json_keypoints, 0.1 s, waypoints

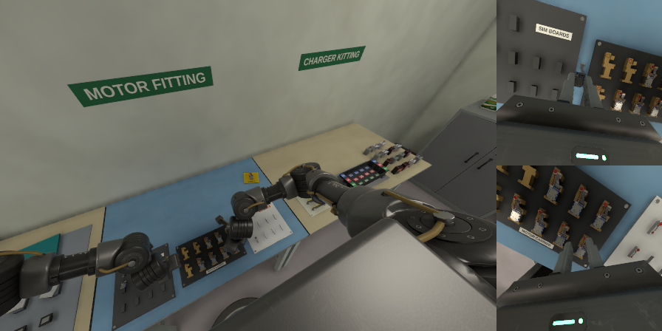R 395 -88 50, 18 16 -97, 68 -74 0, 26. L 423 164 49, 31 0 -95, 0 -100 0, 18. Base. Camera 123 -36 797, 63 -31 -71, -44 -90 0
{"right": {"points": [373.1, -108.1, 166.7, 379.5, -71.6, 50.3, 410.6, -105.3, 50.4]}, "left": {"points": [385.5, 163.8, 162.9, 422.9, 145.2, 48.8, 422.9, 183.1, 49.0]}, "base": [0.0, 0.0, 0.000]}

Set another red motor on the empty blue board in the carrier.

{"right": {"points": [366.5, -181.8, 161.7, 374.2, -145.6, 45.3, 404.1, -180.3, 45.5]}, "left": {"points": [405.8, 90.6, 158.5, 441.8, 72.7, 44.0, 441.6, 108.6, 44.0]}}
